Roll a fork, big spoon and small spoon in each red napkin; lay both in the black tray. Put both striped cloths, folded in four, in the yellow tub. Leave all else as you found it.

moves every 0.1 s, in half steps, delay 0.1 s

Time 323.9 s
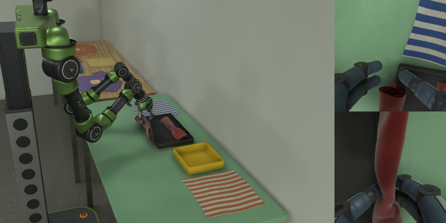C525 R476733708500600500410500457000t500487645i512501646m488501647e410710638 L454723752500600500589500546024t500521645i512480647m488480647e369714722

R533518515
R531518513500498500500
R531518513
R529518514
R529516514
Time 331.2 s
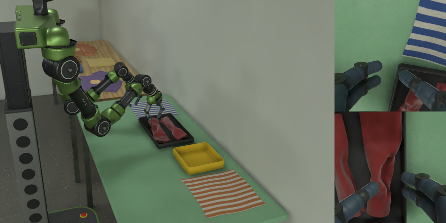C525 R488723709500600501408500460031t500476645i512523647m488524647e419706644 L454723752500600500589500546024t500521645i512480647m488480647e369714722

Rt500505499i500495499m500495499
Rt500499500i500499500m500499500
hold
Rt500498501
hold
B500502500
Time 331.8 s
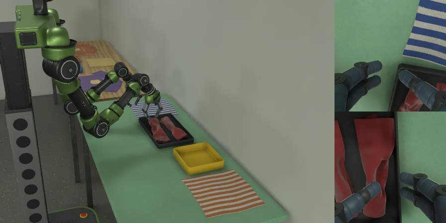C525 R486722706500600500408500461026t500478645i512521646m488521646e418706643 L454723752500600500589500546024t500521645i512480647m488480647e369714722

B499510500
B497521501
R496500504500500500500 B496532501
R493498509 B495542502
B494551502
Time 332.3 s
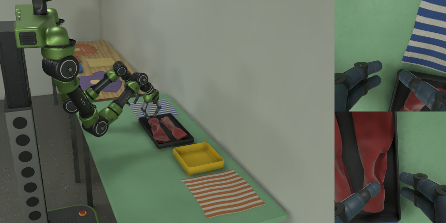C525 R483722712500600500408500461026t500478646i512521646m488521646e415706650 L451723757499600500589500546024t500521645i512480647m488480647e366714728

B493558502
B492562502
B491565502
B491567502
B492567502
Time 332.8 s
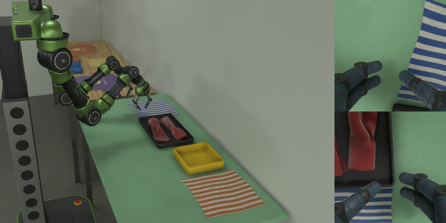C525 R468722740500600500408500460026t500478646i512521646m488521646e401706676 L436723786500600500589500547024t500521645i512480647m488480647e351714755

B492564503
B493559503
B494553502
B495545501
B495535501
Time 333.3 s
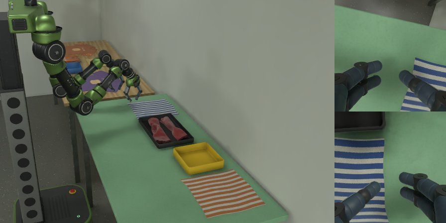C525 R452722771500600500409500459026t500478646i512521646m488521646e386706705 L420723815500600499588500547024t500521645i512480647m488480647e336714784

B496524501
B498513501
hold
hold
hold
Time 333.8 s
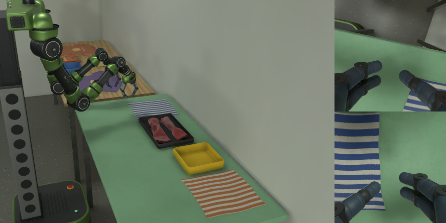C525 R446722780500600500409500459026t500478646i512521646m488521646e380706715 L414723825500600500588500548024t500521645i512480647m488480647e330714794

hold
hold
R504498500 L508498499
R514498495 L522498497500502500500
R526500492 L536498494
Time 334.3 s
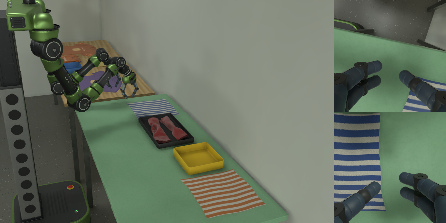C525 R447722780500600500409500459026t500478646i512521646m488521646e381706715 L414723825500600500588500548024t500521645i512480647m488480647e330714793

R531500490500502500500 L544500493
R535502490 L550500493500504500500
R540500491 L556502492i500499500
R546502491500502500500 L566504492500504498500
R554504491 L574506491500504498500
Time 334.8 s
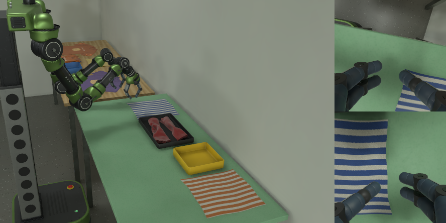C525 R453722779499600500409499460026t500478646i512521646m488521646e384705716 L423723824499600500589501546024t500521645i512480647m488480647e337712795

R559508486500504500500 L584508491500506498500
R565510486502504498500 L590510490t500501500m500499500
R567514486502504498500 L596514490500506498500
R569518488502504498500 L598516492500506498500
R571520489500504498500 L598520494502508498500
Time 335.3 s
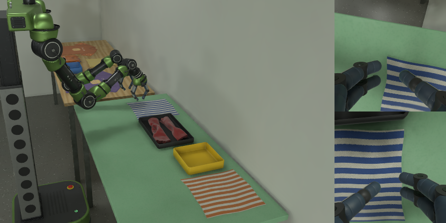C525 R465724777500600500408500461026t500478646i512521646m488521646e389702717 L440725822499600499590501543025t500522645i512479647m488480647e349708796

R569524490500504498500 L596524494
R567528490500504498500 L592528494500506498500
R564532492500504500500 L588530494500506498500
R560532494500504500500 L580532497500506498500
R554534495500504500500 L572534497
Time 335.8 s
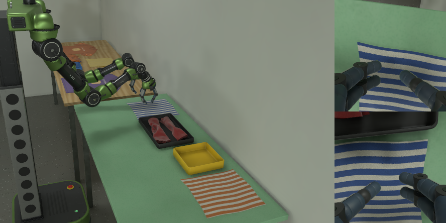C525 R479729775500600500407500464026t500478646i512521646m488521646e397699718 L459730821500600500592501539026t500522645i512479647m488479647e362701798

R548540497502504498500 L566540498500504498500
R544550497502504498500 L558544498500504498500
R534554498 L546548499
R524556498 L532548500
R514550497500502498500 L516544501
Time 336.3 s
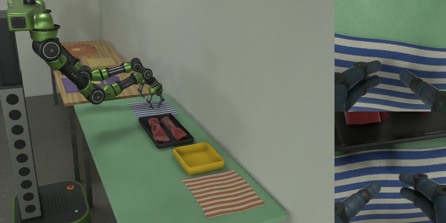C525 R489738774500600500406500466026t500478646i512521646m488521646e402695719 L472739821500600500593501536026t500522645i512479647m488479647e371695799

R506544498 L506538500
R500536498 L500534500
R498530498500500500500 L498530500
R498520500 L498522500
hold
